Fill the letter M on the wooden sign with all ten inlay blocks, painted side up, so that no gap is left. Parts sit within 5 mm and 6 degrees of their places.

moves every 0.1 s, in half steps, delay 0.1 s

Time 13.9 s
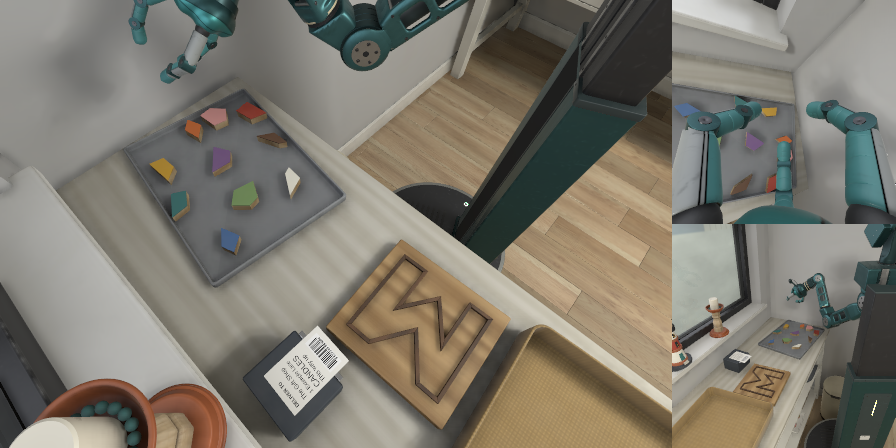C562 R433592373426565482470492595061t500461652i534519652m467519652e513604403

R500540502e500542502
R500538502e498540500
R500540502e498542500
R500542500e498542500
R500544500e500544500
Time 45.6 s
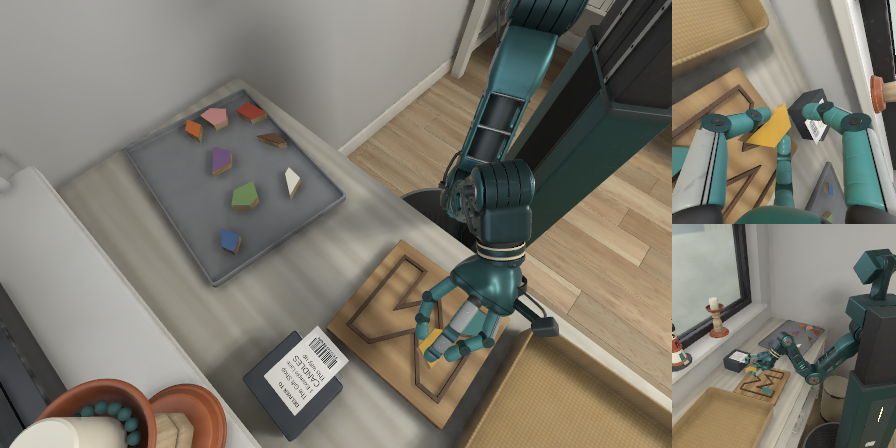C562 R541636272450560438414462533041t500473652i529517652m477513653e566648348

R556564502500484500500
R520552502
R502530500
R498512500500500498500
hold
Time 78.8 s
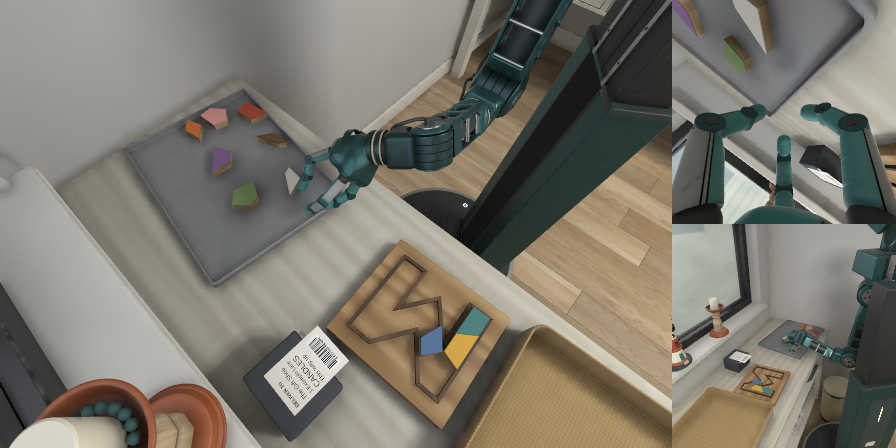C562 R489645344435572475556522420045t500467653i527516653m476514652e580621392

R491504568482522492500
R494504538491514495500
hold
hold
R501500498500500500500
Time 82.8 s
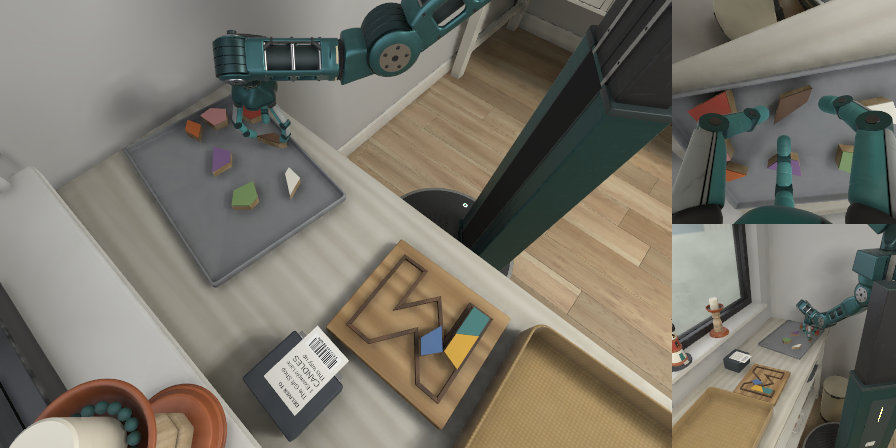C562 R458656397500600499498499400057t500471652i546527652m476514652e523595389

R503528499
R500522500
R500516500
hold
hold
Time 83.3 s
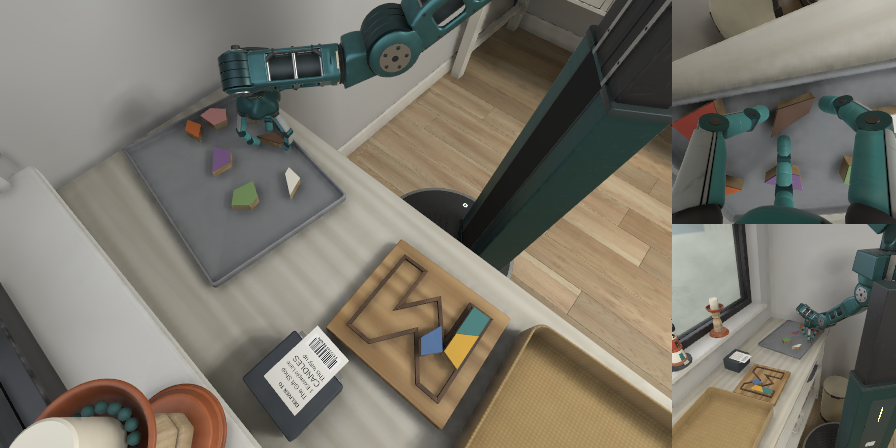C562 R458662397500600499498499400057t500471652i546527652m476514652e523595389

hold
Rt500511500i490494500m507496501
hold
Rt500510500m508496500
Rm506496499
hold
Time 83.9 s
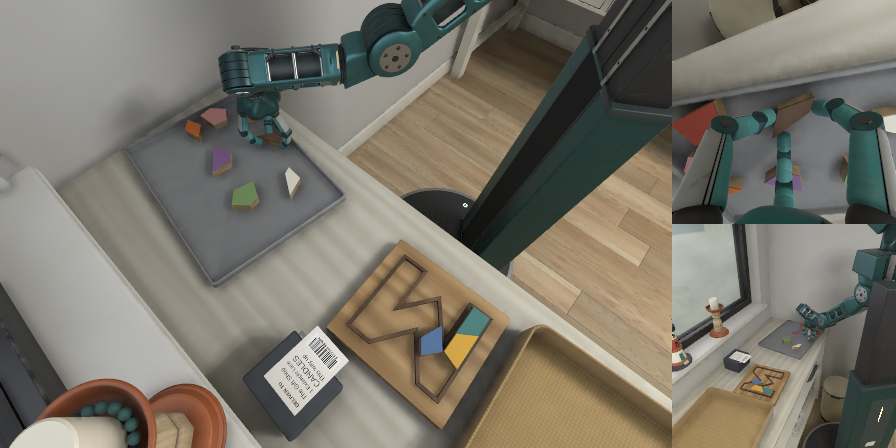C562 R458662397500600499498499400039t500481653i538522652m482510653e523595389

Rt500502499i498499500m506496499
Rt500503499i497498500m508495498
Rt500504499m509495498
Rt500505499i496498500
Rt500506498m505497498
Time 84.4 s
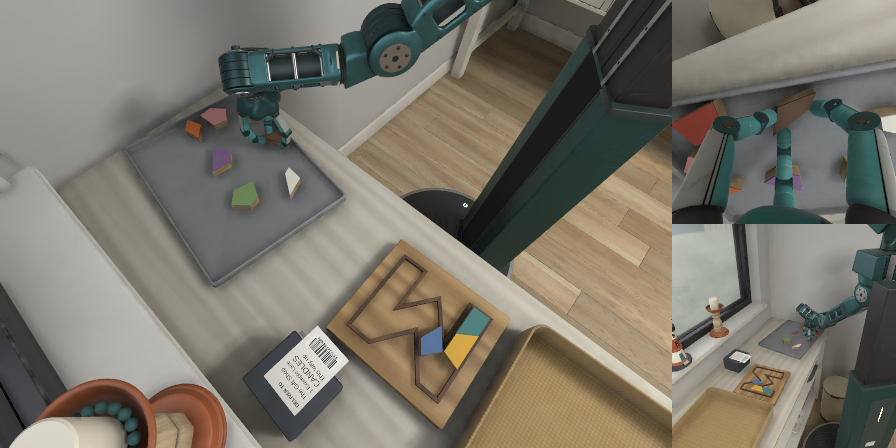C562 R458662397500600499498499400034t500481653i537521653m488507653e523595389

Rt500507497m502499497
hold
hold
R500492500
R500482500
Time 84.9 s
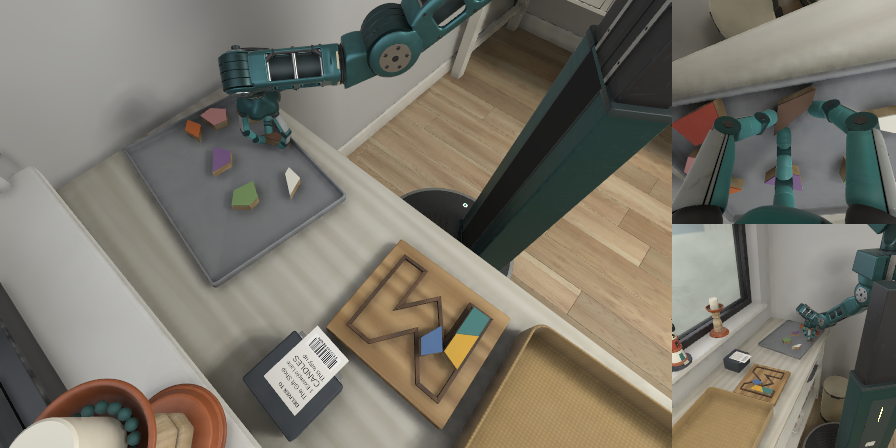C562 R458662397500600499498499400031t500482653i535520653m489507651e523595389

R500470500
R500460496500502500500
R505458471500510504500
R512464438498518512500
R524472410494526527500
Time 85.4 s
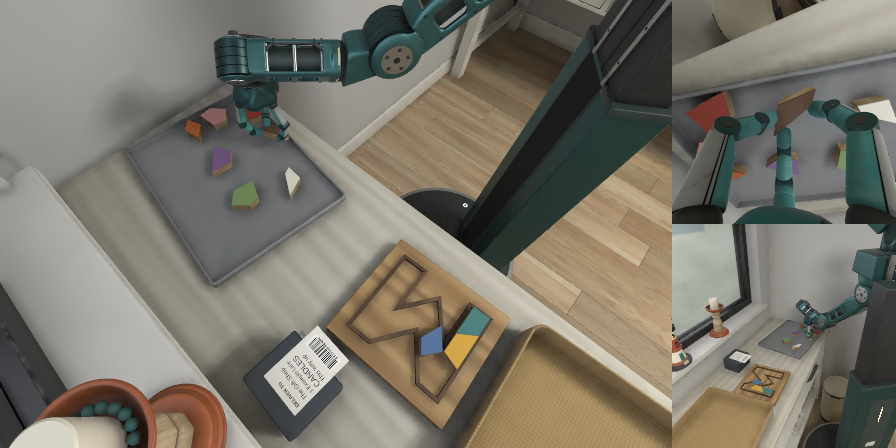C562 R459654395499600499495499400031t500482653i535520653m489507651e524596388

R530478395488532541500
R538482393476534553500
R543484396466532559500
R551486398459530552500
R555486396451528541500
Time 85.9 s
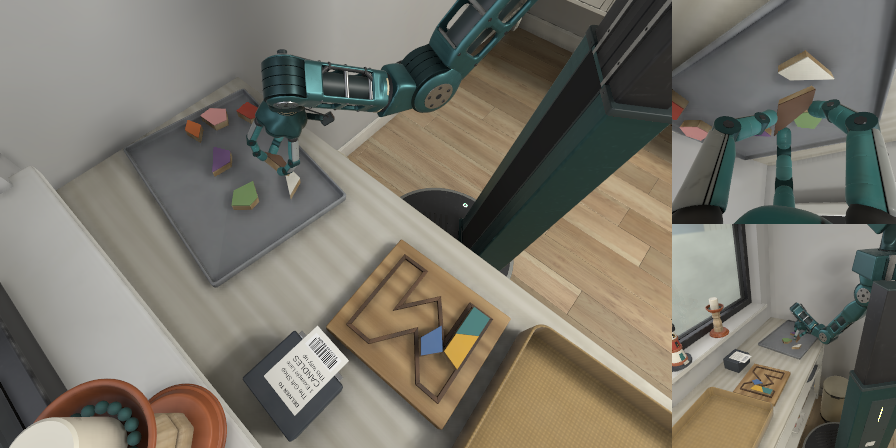C562 R466648368459591490472477407031t500482653i535520653m489507651e544609381

R559488398445526528500
R562488400442522517500
R569488403439518509500
R573488408439514502500
R578488411439512493500
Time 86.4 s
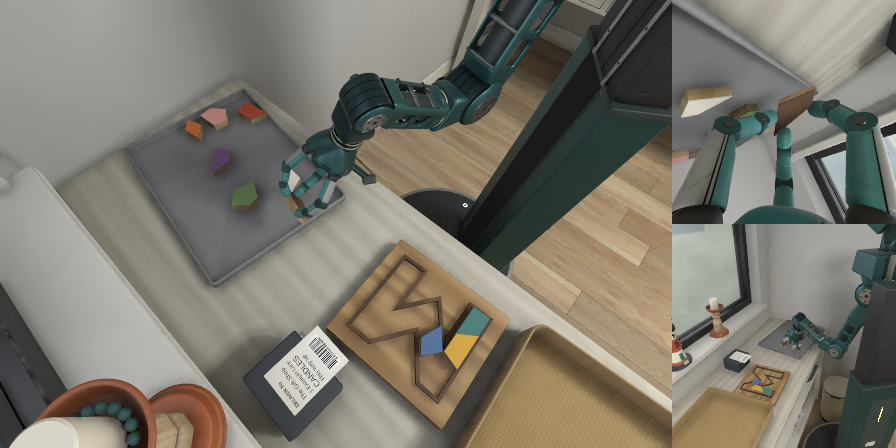C562 R482644341434566464464431437031t500482653i535520653m489507651e564618384

R581488415441510482500
R585488420448510470500
R589488424453508462500
R594486427463508451500
R598486434473510443500
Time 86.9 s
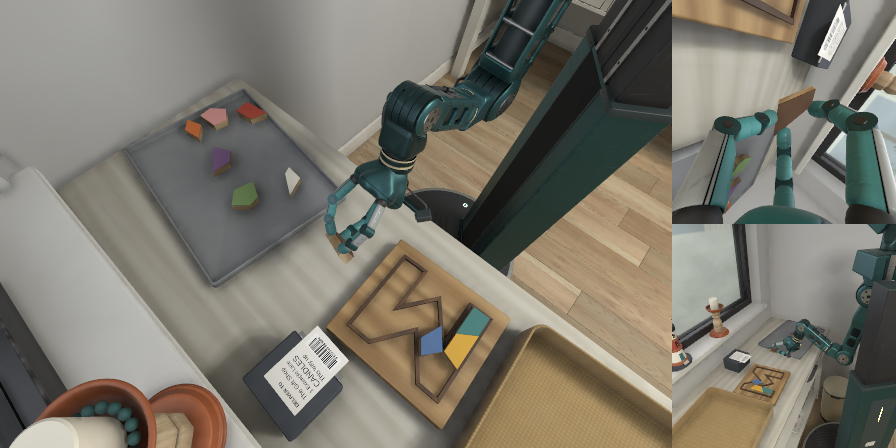C562 R504640318440555442445419481031t500482653i535520653m489507651e575621388

R599484439482512439500
R602486446489514438500
R606486452490516441500
R606488459490518446500
R588490472487516458500
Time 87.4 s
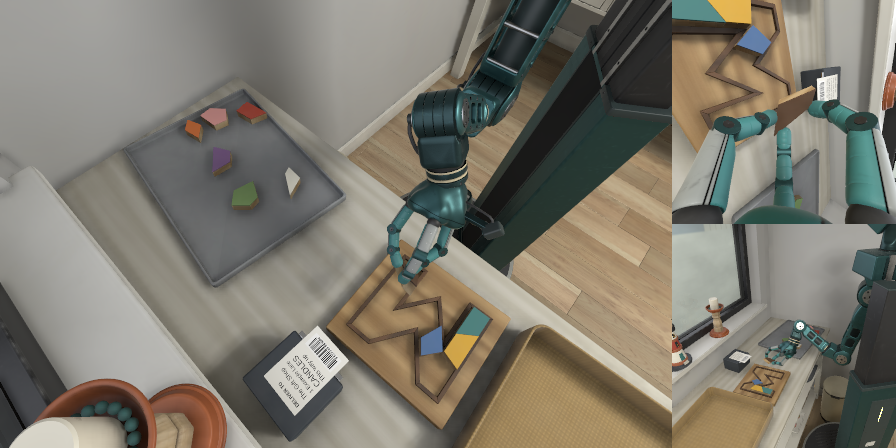C562 R532637303465571439410456501031t500482653i535520653m489507651e574620384

R564492481486512471500
R533496491491506483500
R511500497495502493500
hold
R498500499
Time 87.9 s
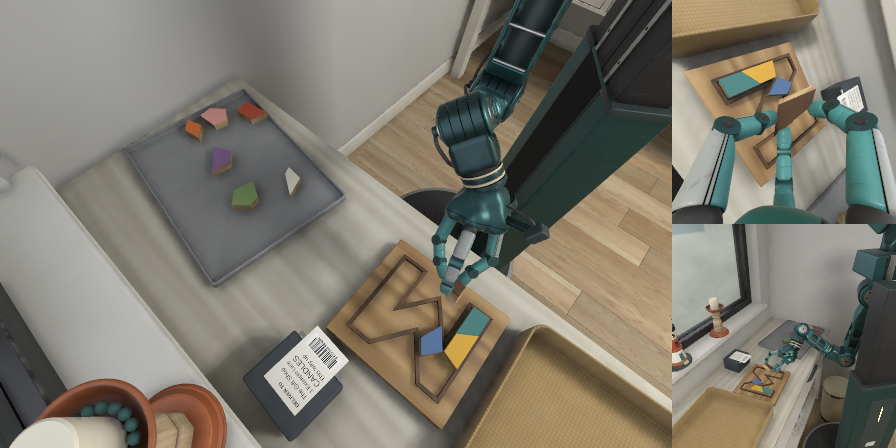C562 R547636299476573436403479513031t500482653i535520653m489507651e577621387

hold
hold
B500500496
B499500485
B498500468
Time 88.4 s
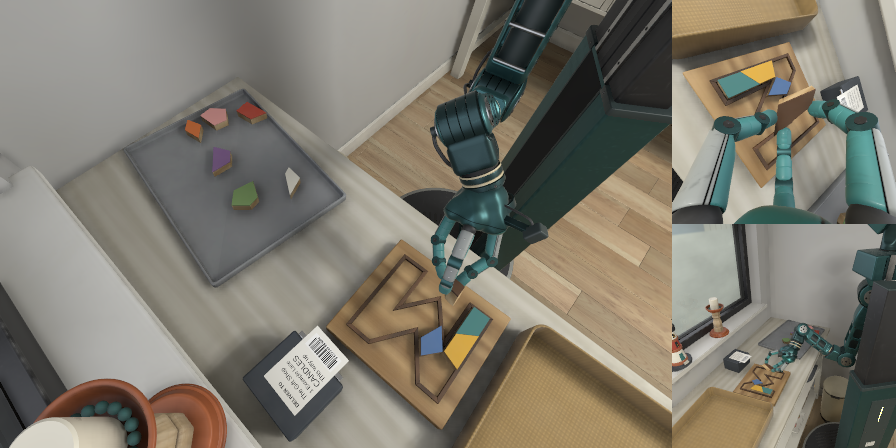C562 R547636299475572436403479514031t500482653i535520653m489507651e577621387

R497500501 B498500451
B497500439
B497500432
B497500429
B497500432
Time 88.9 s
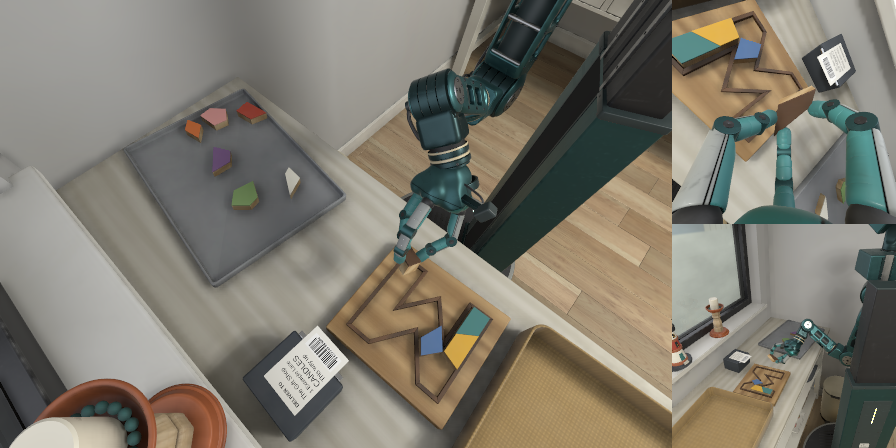C562 R530636312463572442408479533031t500482653i535520653m489507651e577621391

B497500440
B497500451
B498500465
B499500482
hold
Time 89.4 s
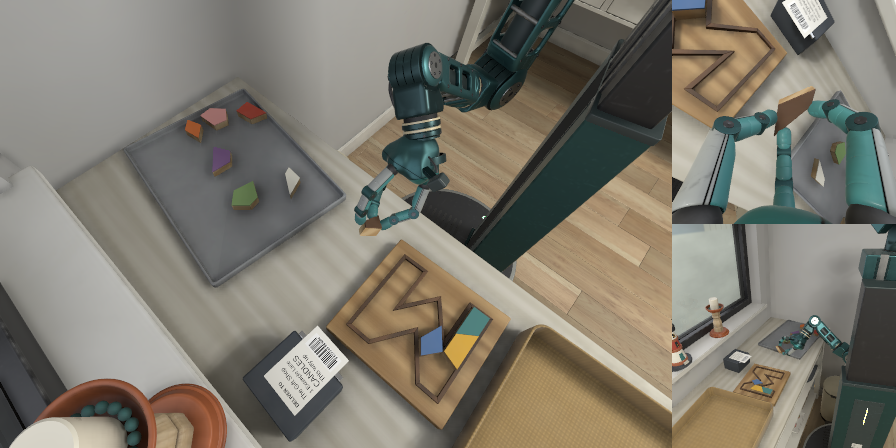C562 R518636327453572450415479549031t500482653i535520653m489507651e579621396

R502500498
hold
hold
hold
hold
hold
